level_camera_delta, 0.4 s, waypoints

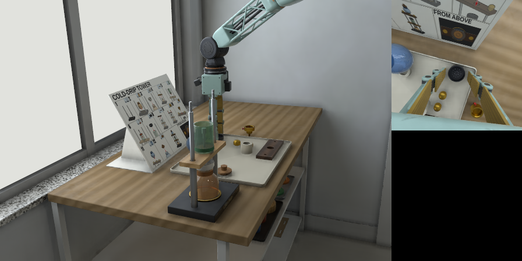R 70 500 1535, 1 100 0, 30 0 95, 74. Camera 546, -1 31 95, 100 3 0

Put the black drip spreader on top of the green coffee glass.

R500504500500500500500
